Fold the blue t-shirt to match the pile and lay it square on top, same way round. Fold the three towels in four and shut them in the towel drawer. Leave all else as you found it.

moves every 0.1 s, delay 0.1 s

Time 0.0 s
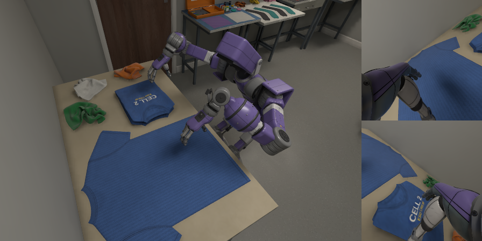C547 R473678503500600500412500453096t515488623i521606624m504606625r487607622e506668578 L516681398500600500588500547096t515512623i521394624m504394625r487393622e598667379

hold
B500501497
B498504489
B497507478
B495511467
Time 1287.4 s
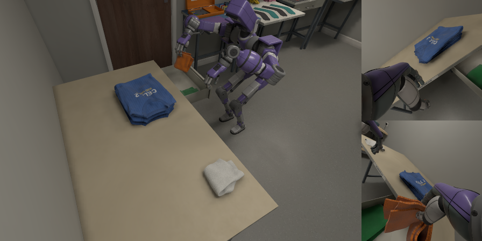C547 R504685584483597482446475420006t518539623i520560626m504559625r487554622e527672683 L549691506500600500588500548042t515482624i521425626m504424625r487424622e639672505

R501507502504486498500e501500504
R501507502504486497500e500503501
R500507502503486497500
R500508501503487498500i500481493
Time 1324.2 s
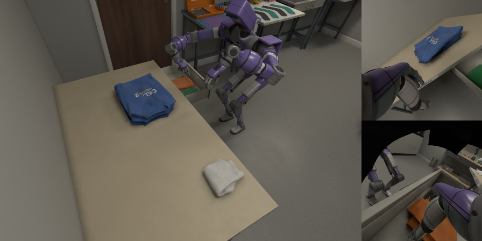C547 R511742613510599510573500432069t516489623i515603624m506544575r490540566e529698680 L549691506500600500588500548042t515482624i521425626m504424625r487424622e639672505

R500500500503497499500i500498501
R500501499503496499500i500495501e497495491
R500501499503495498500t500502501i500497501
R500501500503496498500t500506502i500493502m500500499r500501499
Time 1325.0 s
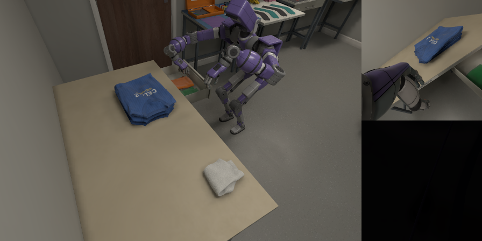C547 R511742614513597518579501439058t515496625i515595627m506543574r490541566e528696673 L549691506500600500588500548042t515482624i521425626m504424625r487424622e639672505

R501502500503496498500t500500499i500500499m500501500r500499500
R501503500503496498500t500503499i500497499
R501503500504496498500t500505499i500497499r500500501
R501503500504496499500t500507500i500494500m500500499r500501499
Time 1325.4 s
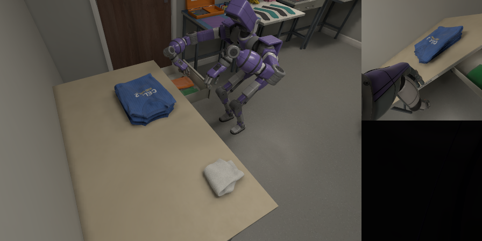C547 R512743614514596524583502444051t515501625i515591626m506544574r490540566e528696669 L549691506500600500588500548042t515482624i521425626m504424625r487424622e639672505

R502503500503495499500t500501500i500499500m500499500r500501500
R502504500503495499500t500504500i500496500r500500501
R502504500503496499500i500496500m500500501
R502505500502497499500t500506500i500494500
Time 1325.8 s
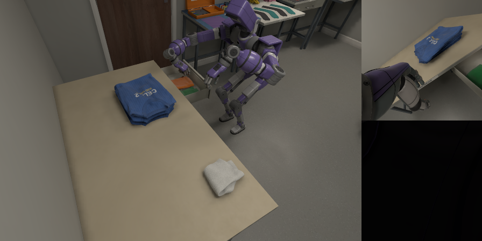C547 R512745614514595529586503450043t515506625i515587626m506543574r490541566e528697665 L549691506500600500588500548042t515482624i521425626m504424625r487424622e639672505

R502507501
R504509501t500503500i500496500
R504508500t500503500i500495500
R503507500t500503500i500495500
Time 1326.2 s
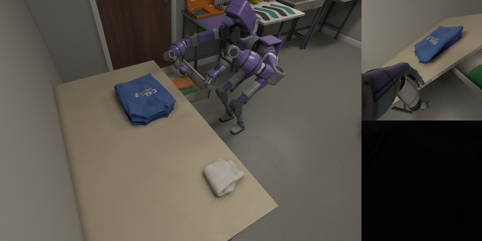C547 R513747614514594531588503452035t515512625i515581626m506543575r490540566e528698664 L549691506500600500588500548042t515482624i521425626m504424625r487424622e639672505

R502506500t500504500i500496500
R502504500t500504500
R501502500t500502500i500496500
Rt501509499i501489498m500500498r500500498
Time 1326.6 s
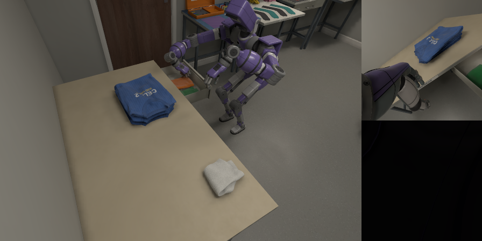C547 R514750614514594531588503452028t515516625i515576626m506543575r490540566e528699665 L549691506500600500588500548042t515482624i521425626m504424625r487424622e639672505

Rt500502500i499500500m500500499r500500499
Ri499504500
Rt499497500m500500501r500500501
hold
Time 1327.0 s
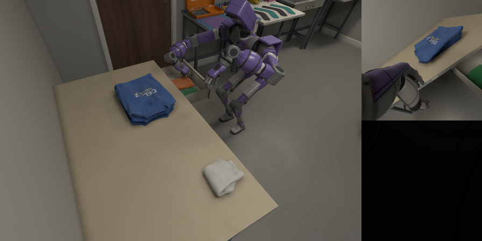C547 R514750614514594531588503452021t516521624i515571625m506543573r490540565e528699665 L549691506500600500588500548042t515482624i521425626m504424625r487424622e639672505

R501501500t500498500i500502500
R501503500
R501504500t500498500i500502500
R501503499t500498500
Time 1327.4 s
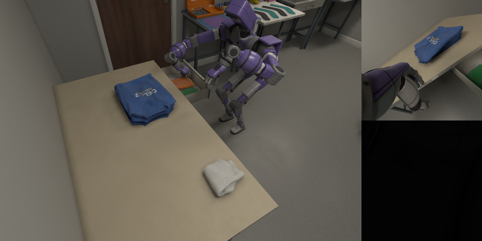C547 R515750614514594531588503452027t515518624i515576625m506543574r490540566e528700665 L549691506500600500588500548042t515482624i521425626m504424625r487424622e639672505

R501503499t500498500i500502500
R501503500501500499500i500501500
R501502500
R501501500500500500500
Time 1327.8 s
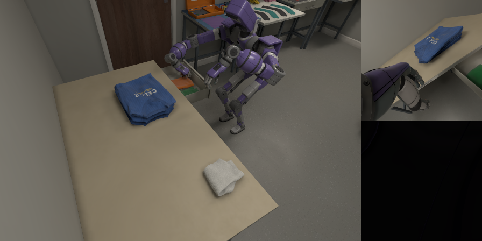C547 R515752614515594532588503452030t515516624i515578625m506543574r490540566e529700664 L549691506500600500588500548042t515482624i521425626m504424625r487424622e639672505

hold
R500500500
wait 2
R500501500
R500502500
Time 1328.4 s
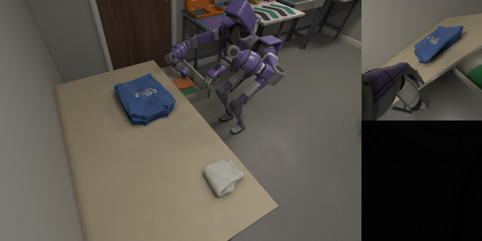C547 R515752614514594532588503452030t515516624i515578625m506543574r490540566e529700665 L549691506500600500588500548042t515482624i521425626m504424625r487424622e639672505

R500503500
hold
R500502500
R500502500
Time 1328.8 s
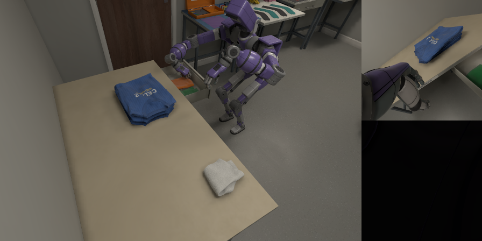C547 R515753614514594532588503452030t515516624i515578625m506543574r490540566e529701664 L549691506500600500588500548042t515482624i521425626m504424625r487424622e639672505

R500503500
R500503500
R500503500
hold
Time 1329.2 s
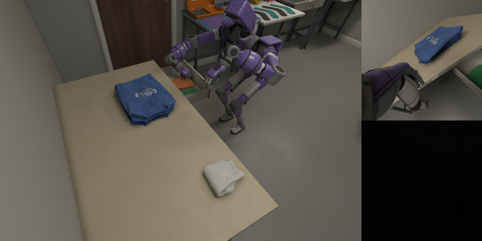C547 R515754614514594532588503452030t515516624i515578625m506543574r490540566e529701664 L549691506500600500588500548042t515482624i521425626m504424625r487424622e639672505

R500503500
R500503500
R500500500
hold
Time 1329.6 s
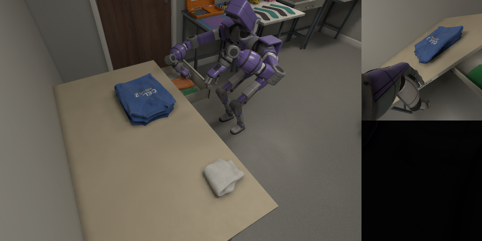C547 R515754614514594532588503452030t516516624i515578625m506543574r490540566e529701664 L549691506500600500588500548042t515482624i521425626m504424625r487424622e639672505

Ri500501500
Rt499499500
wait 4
R500501500
Rt499499500
R500502500
hold
Rt499501500i500499500
R499501501t500505500i500495500
Rt500514498i501487498m500500497r500500497
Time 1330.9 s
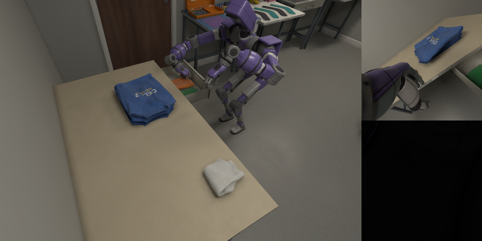C547 R515754614514594532588503452030t515515624i515578625m506543574r490540566e529701664 L549691506500600500588500548042t515482624i521425626m504424625r487424622e639672505

R498501501t501522496i502479496
R498502501t501521495i502481495m500500497r500500497
R498501501t500512497i501489497m500500497r500500497
Rt500502500i500498500
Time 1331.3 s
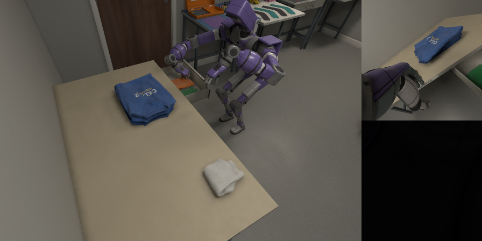C547 R515755614514594532588503452001t516535621i517558622m506543571r490540563e529701664 L549691506500600500588500548042t515482624i521425626m504424625r487424622e639672505

R498500501t499498502i499502502r500500499
R498501501t499493503i499506503m500500502r500500502
R498501501t499488503i499511503m500500505r500500505
R498501501t499491502i499507502
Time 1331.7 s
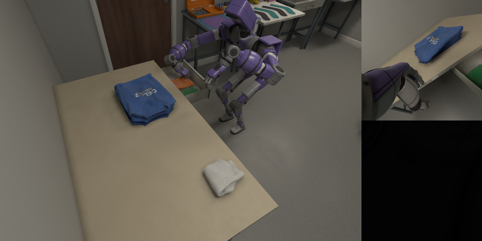C547 R514755615514594532588503452001t516535622i516559623m506543569r490540562e529701663 L549691506500600500588500548042t515482624i521425626m504424625r487424622e639672505

R498501501t499492501i499507501
R498502501i498504501
R498502501t498496501
R498502502t499502500i499500500
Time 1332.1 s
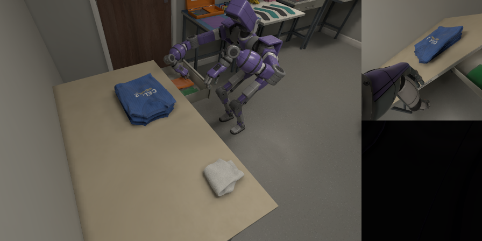C547 R513754615514594532588503452013t516527624i516567625m506543574r490540566e529701663 L549691506500600500588500548042t515482624i521425626m504424625r487424622e639672505

R498502502t500512498i501491498m500500498r500500498
R498502502t502519495i503483495m500500497r500500497
R498502501t502520494i503481494m500500497r500500497
Rm500500497r500500497
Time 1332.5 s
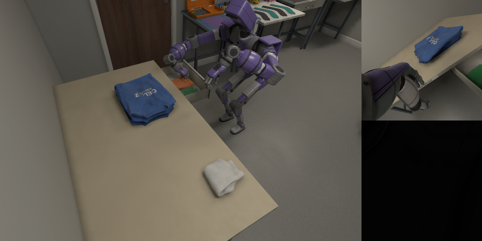C547 R513754616514594531588503452005t516533623i516562624m506543573r490541565e529701663 L549691506500600500588500548042t515482624i521425626m504424625r487424622e639672505

Rt500508498i501492498m500500497r500500497
R500500500t499504499i500496499m500500497r500500497
Rt499502500i500498500m500500497r500501497
Rt499500500i500500501m500500497r500501497
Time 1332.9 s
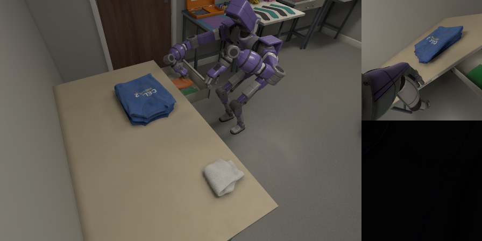C547 R512755616514594532588503452000t517539622i517556623m506544568r490541560e529701663 L549691506500600500588500548042t515482624i521425626m504424625r487424622e639672505

R500500500t499498501i500502501m500500497
R500499500t499498501i499502501m500501499r500501500
R500497500t499498501m500500502r500500502
R499494500t499498501i499502501m500500504r500499503
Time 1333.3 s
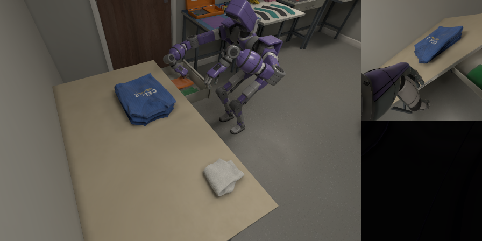C547 R512755616514594532588503452000t516538623i517558624m507544565r490542558e529701663 L549691506500600500588500548042t515482624i521425626m504424625r487424622e639672505

R499491500m500499503r500499503
R499488499500501500500t500498500i500501500m500500502r500499503
R499486499499503501500t500498500m500500502r500500503
R498484499497506502500t500493501i500505500m500500502r500500504
